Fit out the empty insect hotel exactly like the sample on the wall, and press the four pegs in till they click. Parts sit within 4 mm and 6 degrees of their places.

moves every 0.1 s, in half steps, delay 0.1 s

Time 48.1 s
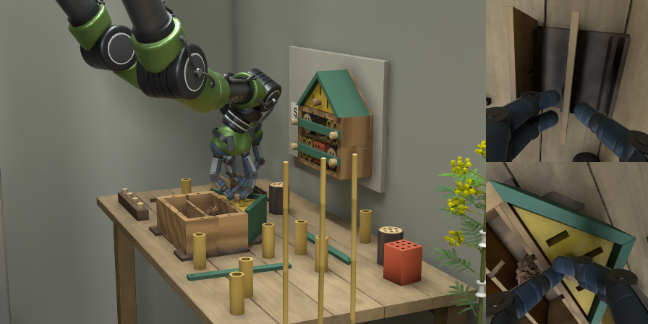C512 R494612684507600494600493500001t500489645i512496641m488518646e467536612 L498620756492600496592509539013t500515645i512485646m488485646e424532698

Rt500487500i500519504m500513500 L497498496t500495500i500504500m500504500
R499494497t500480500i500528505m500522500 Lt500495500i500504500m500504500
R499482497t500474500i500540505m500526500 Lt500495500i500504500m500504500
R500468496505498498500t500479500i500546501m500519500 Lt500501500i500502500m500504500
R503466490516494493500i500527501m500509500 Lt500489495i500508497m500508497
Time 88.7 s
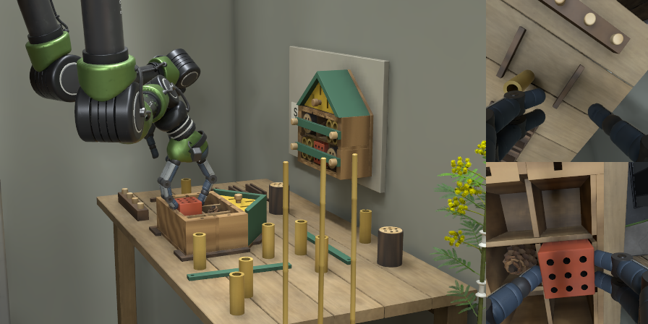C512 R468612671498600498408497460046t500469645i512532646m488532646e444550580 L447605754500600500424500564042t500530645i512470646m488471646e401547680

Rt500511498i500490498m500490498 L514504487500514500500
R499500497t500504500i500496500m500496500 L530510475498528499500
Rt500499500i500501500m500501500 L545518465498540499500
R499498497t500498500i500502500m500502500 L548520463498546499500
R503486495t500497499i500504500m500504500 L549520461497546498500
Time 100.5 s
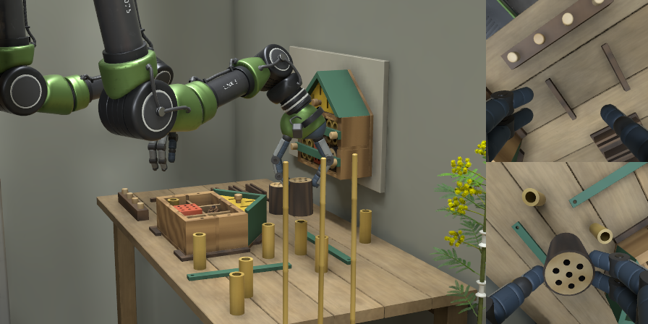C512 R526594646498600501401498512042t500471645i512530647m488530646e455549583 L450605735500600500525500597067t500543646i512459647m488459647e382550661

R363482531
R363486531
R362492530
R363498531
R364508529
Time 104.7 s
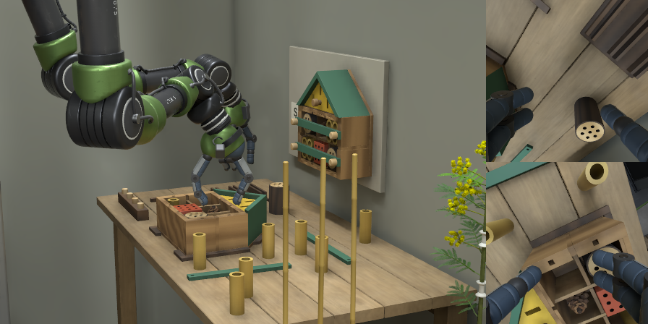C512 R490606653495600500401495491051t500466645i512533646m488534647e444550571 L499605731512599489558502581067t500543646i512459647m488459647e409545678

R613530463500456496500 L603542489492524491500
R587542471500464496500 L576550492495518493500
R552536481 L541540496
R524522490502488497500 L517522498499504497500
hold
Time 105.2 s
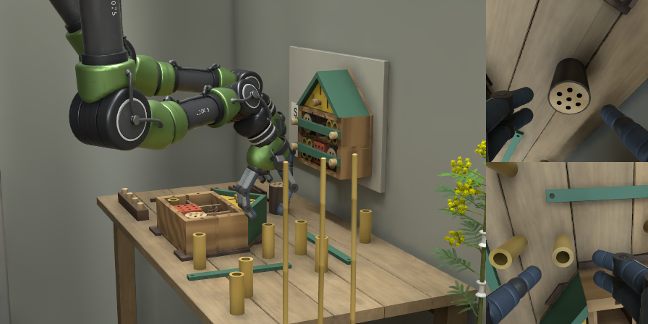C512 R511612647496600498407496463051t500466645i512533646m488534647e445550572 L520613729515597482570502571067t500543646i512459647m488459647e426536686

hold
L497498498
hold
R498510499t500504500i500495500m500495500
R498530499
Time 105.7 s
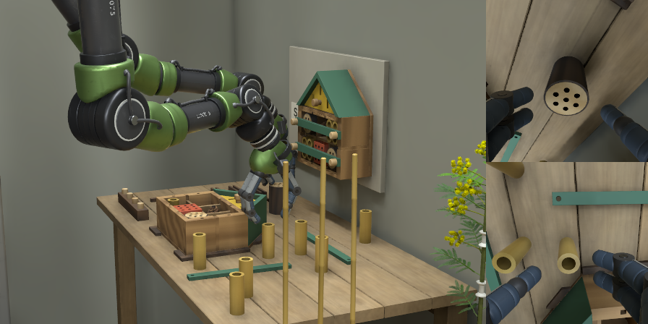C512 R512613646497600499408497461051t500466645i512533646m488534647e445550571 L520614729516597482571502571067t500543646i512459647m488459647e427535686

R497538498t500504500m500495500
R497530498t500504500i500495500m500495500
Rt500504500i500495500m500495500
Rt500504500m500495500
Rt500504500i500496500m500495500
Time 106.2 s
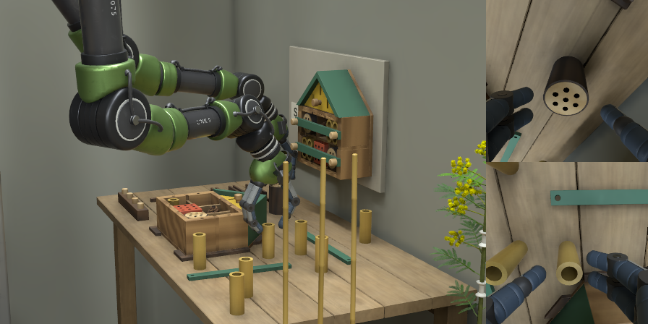C512 R512618646497600499408497461039t500471645i512527646m488527647e445550572 L521614729516597482571502571067t500543646i512459647m488459647e427536686

Rt500504500i500496500m500495500
Rt500504500i500496500m500495500
R498498499t500504500i500496500m500495500
Rt500504500i500496500m500495500
Rt500504500i500496500m500495500
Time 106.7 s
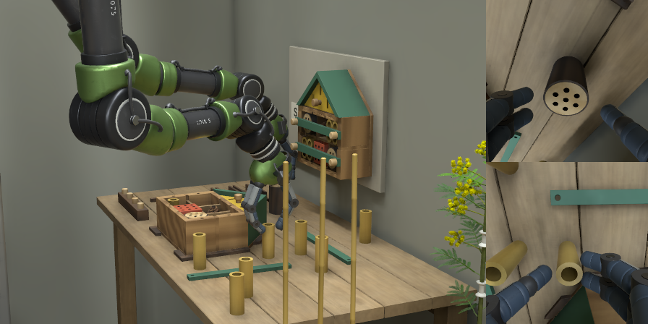C512 R512619646497600499408497461027t500477645i512521646m488520647e445550572 L521614729516597482570502571067t500543646i512459647m488459647e427536686

Rt500504500i500496500m500495500
Rt500504500i500496500m500495500
R498488499t500499500i500496500m500499500
R497472501t500501500i500499500m500498499
R493444505t500504498i500498499m500496498
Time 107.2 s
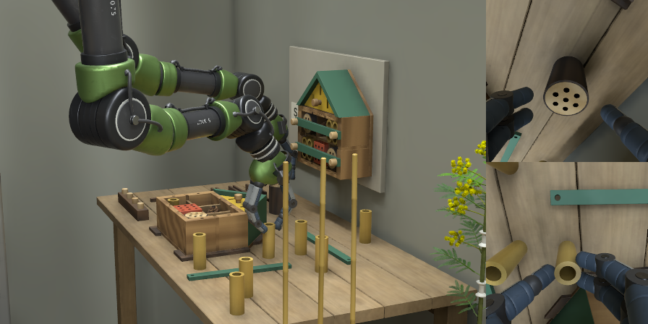C512 R512618646497600499408497461019t500480645i512517647m488515647e445550572 L521614729516597482570502571067t500543646i512459647m488459647e427536686

R485414510t500509497i500496498m500494498
R472392521t500509497i500495498m500494498
R455382535
R437398552i500494498m500493498
R419430567
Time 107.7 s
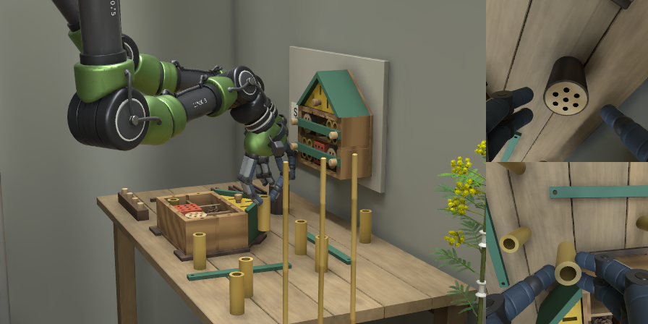C512 R509602649498600499408498461017t500482645i512516646m488515647e445550571 L521614729516597482570502571067t500543646i512459647m488459647e427536686

R416472568
R428510558
R451526539
R473524519
hold
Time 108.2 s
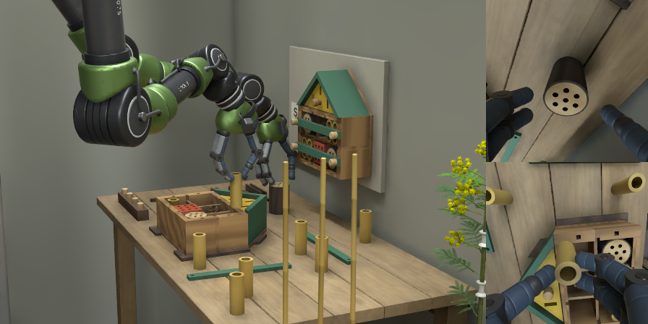C512 R494596661498600499408497461017t500482645i512516646m488515647e446550576 L521614729516597482570502571067t500543646i512459647m488459647e427536686

hold
hold
hold
hold
R494498499499500502500
R491498500
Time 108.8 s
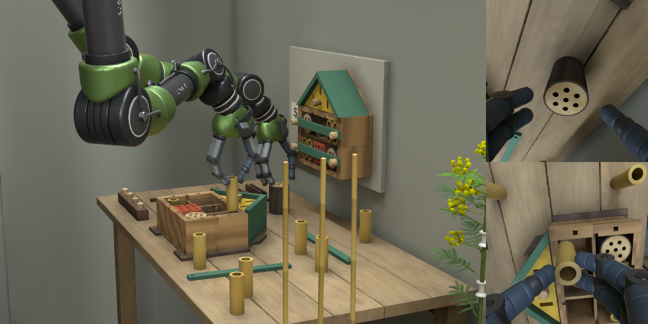C512 R493598662497600499408497461017t500482645i512516646m488515647e446550576 L521614729516597482570502571067t500543646i512459647m488459647e427536686

R491500500
hold
hold
R497500498
R498506499
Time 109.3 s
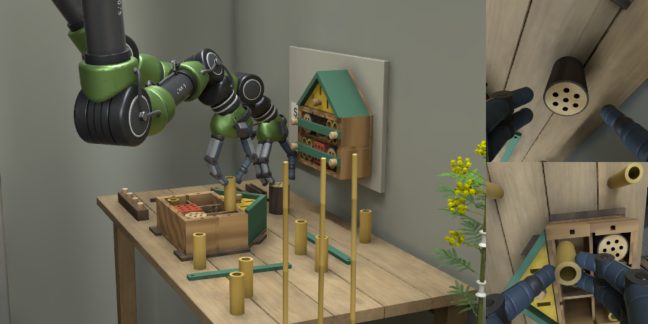C512 R492598662497600499408496461017t500482645i512516646m488515647e446550576 L521614729516597482570502571067t500543646i512459647m488459647e427536686

R498514499
R498530499
R499544497
R500556496
R503560495
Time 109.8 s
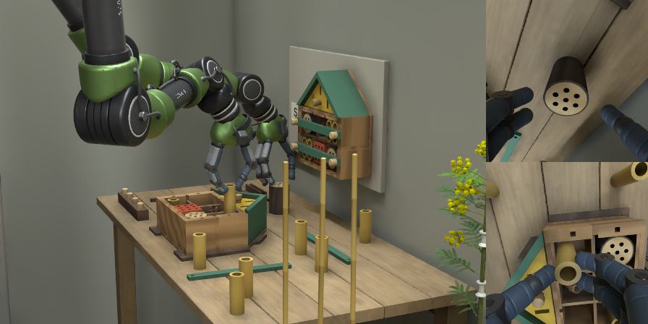C512 R492603662496600498408496461017t500482645i512516646m488515647e446550576 L521614729516597482570502571067t500543646i512459647m488459647e427536686

R502552497
R502540497500500500500
R501524498
hold
hold
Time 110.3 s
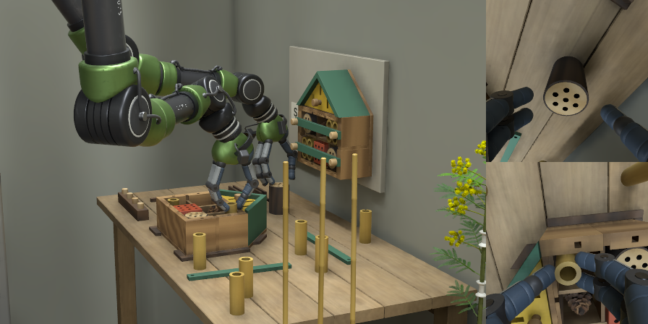C512 R492612662496600498408496461017t500482645i512516646m488515647e446550576 L521614729516597482570502571067t500543646i512459647m488459647e427536686

hold
Rt500505499i500496499m500495498 L497520498t500496500i500504500m500504500
R499498497t500502500i500498500m500498500 L497538498t500495500i500505500m500505500
Rt500499500i500501500m500501500 L497538498t500495500
R499494497t500498500i500502500m500502500 L497522498t500495500i500505500m500505500
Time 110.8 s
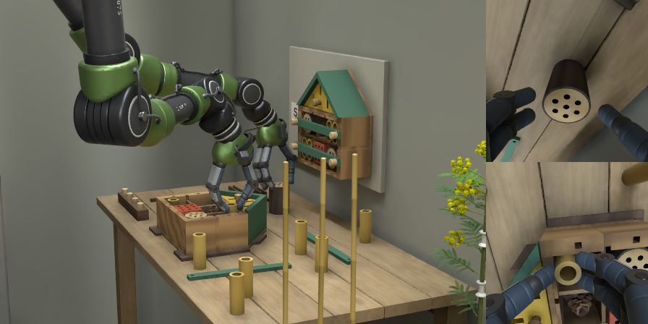C512 R492612662496600498408496461018t500481645i512517647m488515647e446550576 L520617729515597482571502571061t500539646i512462647m488462647e427535686

R499482497500502500500t500497500i500503500m500503500 L498506499t500495500i500505500m500505500
R502468497502504501500t500496500i500504500m500504500 Lt500495500i500505500m500505500
R517450494508512502500t500490500i500510500m500513500 Lt500495500i500505500m500505500
R537442491514522503500t500492500 Lt500495500i500505500m500505500
R567450492518532505500i500507500m500509499 Lt500495500i500505500m500505500
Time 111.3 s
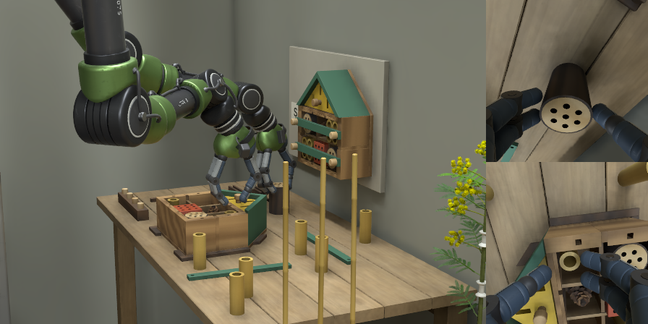C512 R494607662496600501407496464032t500474645i512524647m488523647e446550575 L520619729516597482570502571048t500533646i512468647m488468647e428534687

R589468493522538506500 Lt500499500i500506500m500506500
R609488497523540504500 Lt500497499i500502499m500502499
R619502500526540503500i500501500 L498496499t500491497i500506498m500506498
R624512503525540500500 L494484503t500484495i500509497m500509497
R630520506526540499500 L484468505500496500500t500483495i500512497m500512497
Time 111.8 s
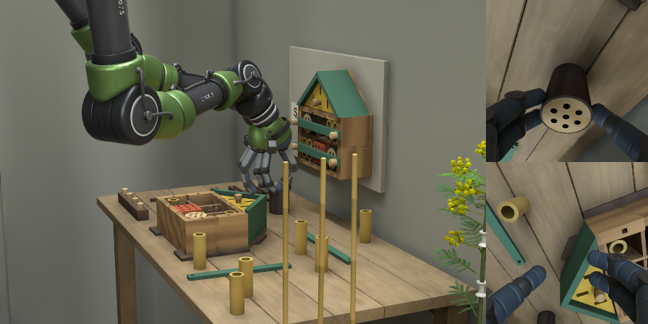C512 R513602662494598518401496489041t500470645i512529647m488529646e449550578 L520619729515597482570502571043t500531645i512471646m488470646e428534687

R631526507524540498500 L459448507500486500500t500485496
R631528507525540496500 L434434504500476500500
R630530509524538495500 L410426488498466499500
R629530511522538494500 L398424473500460500500
R632528514520536493500 L393428454500456500500
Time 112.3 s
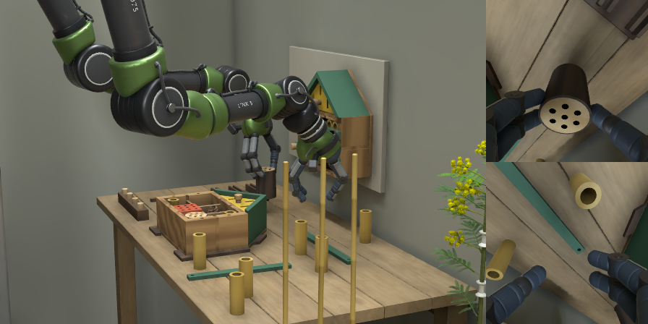C512 R541608664502594535401496516042t500470645i512529647m488529646e459548586 L510608730518597484560502580042t500529644i512471646m488470646e417541682

R629528515518534492500 L394434440500452500500
R610528516516528493500 L397442426500452500500
R586526514513520493500 L400450416499452502500
R551518511507512495500 L404460405499452502500
L411472397499452502500
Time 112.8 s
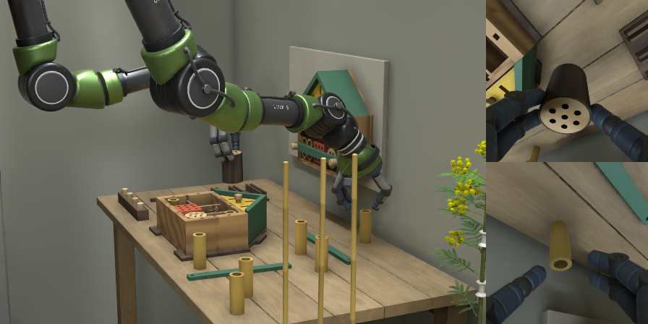C512 R564614668513589544406497535042t500470645i512529647m488529646e475541595 L490596717523597491532501595042t500529644i512471646m488470646e396549668

R506502501 L421488387499456502500
L436504386500460500500
L455522401500468500500
L474530424500478500500
L489526455499488502500
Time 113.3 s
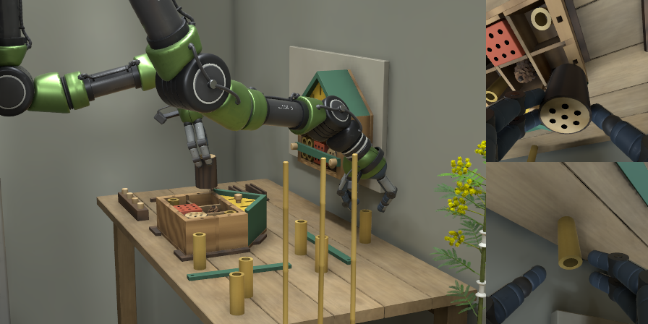C512 R566615668515588544407497536042t500470645i512529647m488529646e477539597 L476595696525597498504501600042t500529644i512471646m488470646e379550660

L495516476
hold
hold
hold
L497498498498500499500
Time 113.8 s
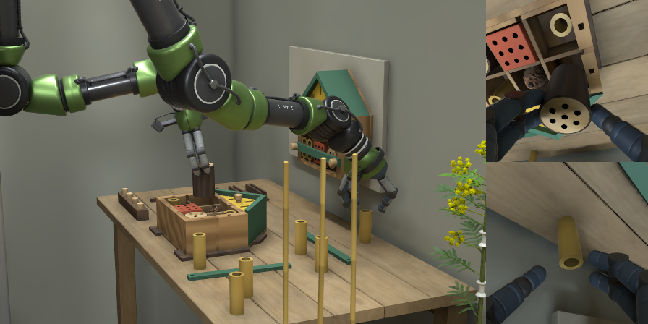C512 R566615669515588544407497536042t500470645i512529647m488529646e477539597 L476598692524597498500502600042t500529644i512471646m488470646e377550660

hold
hold
R498498499
L500500500499500502500
L500500500496500503500
L500502500
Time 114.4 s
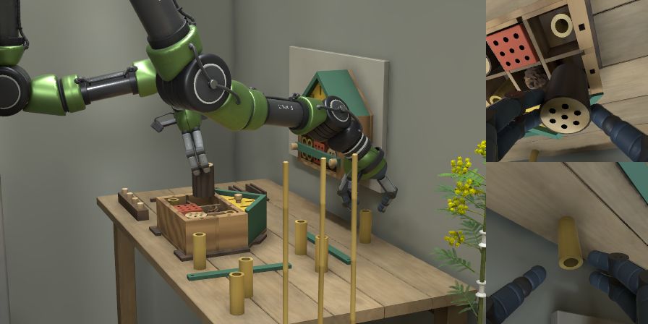C512 R566615669515588544407497536042t500470645i512529647m488529646e477539597 L475598692524597498500502600042t500529644i512471646m488470646e377550660

hold
L498506499
L497510498
L497522498
L497534498
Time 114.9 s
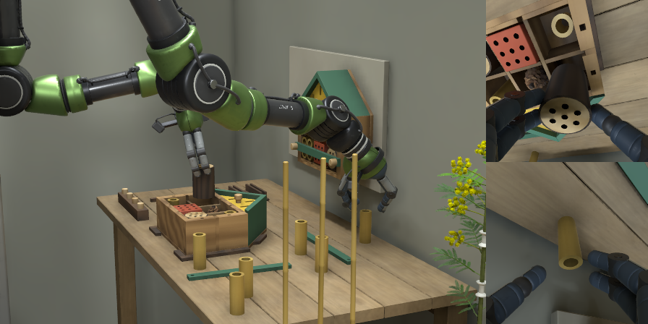C512 R566615668515588544407497536042t500470645i512529647m488529646e477539597 L476599692523597496500504600042t500529644i512471646m488470646e378550660

L498544499
L498552499
L498550499
L498542499
L499528497
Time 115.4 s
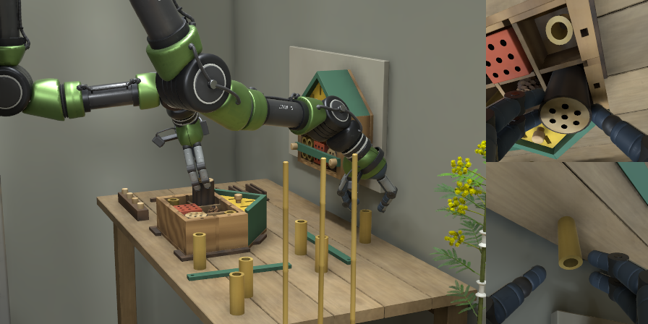C512 R566615668515588544407497536042t500470645i512529647m488529646e477539597 L475608692523597496500504600042t500529644i512471646m488470646e378550660

hold
hold
L498500499
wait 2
R497518501t500504500i500495500m500496500 Lt500493499i500507499m500507499
R496536503 Lt500501500i500501500m500501500
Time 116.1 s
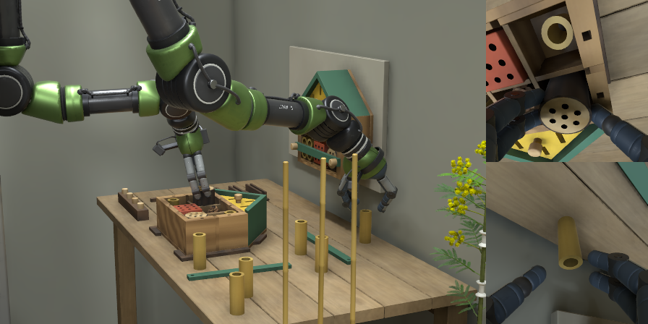C512 R566615668515588544407497536042t500470645i512529647m488529646e477539597 L476612692523597496500504600042t500529644i512471646m488470646e378550660

R496536503t500504500i500495500m500496500 L498498499t500502500i500498500m500498500
Rt500504501i500495500m500496501 L497496501t500503500i500497500m500497500
Rt500504501i500495500m500496501 L496484503499500502500t500503500i500496500m500496500
R497500498t500504500i500495500m500496500 L493470508499502502500
Rt500506500i500495500m500494500 L486456529502506505500t500503500i500497500
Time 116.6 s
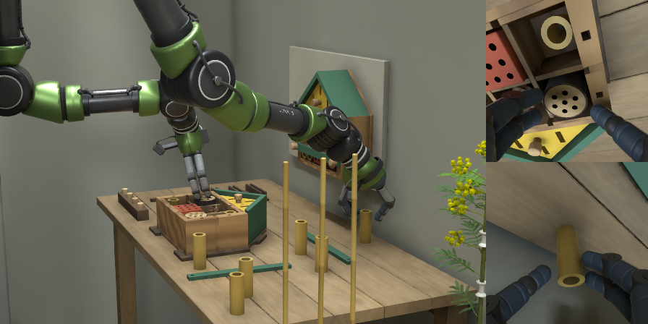C512 R566620669515588544407497536030t500476646i512522647m488524647e479538599 L476611692523597496500504600048t500533645i512468647m488468647e378550660

Rt500506500i500495500m500494500 L475446553503512511500t500502501
R498498499t500505500i500495500m500495500 L465440579505518516500m500499500
R498496499i500495500m500494500 L458438596505520519500
R489486499t500503499i500498499m500498499 L454440607507522520500t500501500
R477476496500498500500t500506497i500496498m500496498 L452442610507524520500
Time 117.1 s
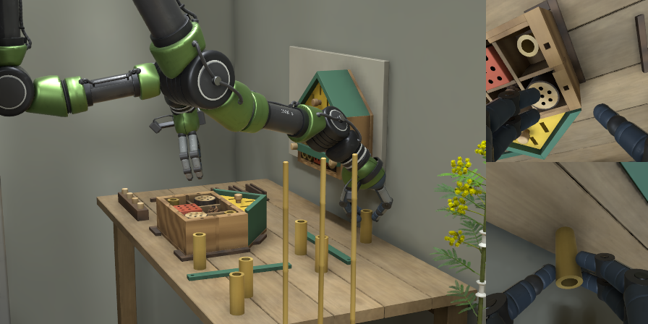C512 R565620669515588544407497536019t500481646i512517647m488518647e479538599 L471601703515599496508503600053t500535646i512465647m488466647e379550660

R444464494500492500500t500510496i500494497m500494497 L450450609509524521500
R415456491500486500500 L453458600510524519500
R389450493500480500500i500493498 L465472570508516514500
R377446495500476500500 L478484538
R369446500500472500500 L490494513
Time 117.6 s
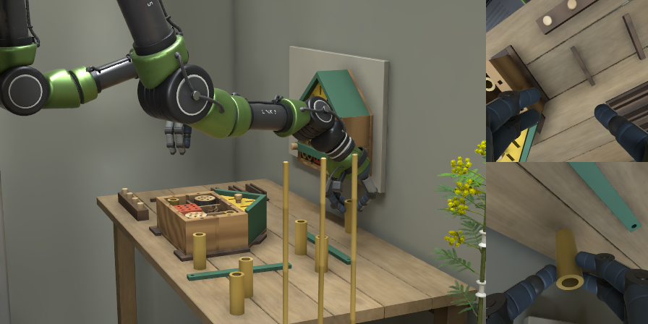C512 R554613668512589545405498531017t500483645i512517647m488518646e468544591 L461592724502600499524500597054t500536645i512465647m488465647e383550662

R369446504502470501500
R370446507502470501500
R370446512502468501500
R370448514500466500500
R368448518500466500500
